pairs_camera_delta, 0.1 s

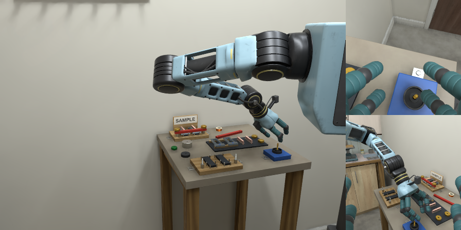R 580 -123 886, -97 2 23, 22 -29 93, 112, tips 19 -66 131, 19 66 131, -19 66 131, -19 -66 131. L 390 69 1056, 61 58 53, 49 24 -84, 43, tips 19 30 131, 19 -30 131, -19 -29 131, -19 29 131. Base. Camera 468, -2 -96 -29

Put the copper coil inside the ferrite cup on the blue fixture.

R: position x=+0 y=+0 z=+0 | L: position x=-25 y=-26 z=+37 rotation rx=-1.3 ry=-10.5 rz=-2.8 grip=+1 thumb thumb_x=+0 thumb_y=+0 thumb_z=+0 index index_x=+0 index_y=+0 index_z=+0 middle middle_x=+0 middle_y=+0 middle_z=+0 ring ring_x=+0 ring_y=+0 ring_z=+0
